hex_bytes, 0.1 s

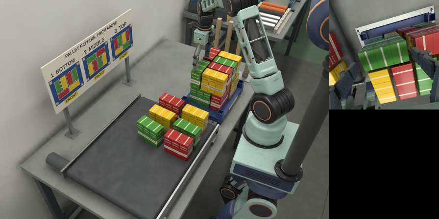R 184 862 1250, 1 100 0, 51 0 86, 118. Base. Camera 1065, 0 69 73, 100 0 0

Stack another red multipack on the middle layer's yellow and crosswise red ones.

81974C7AE80180281F6FF800800800
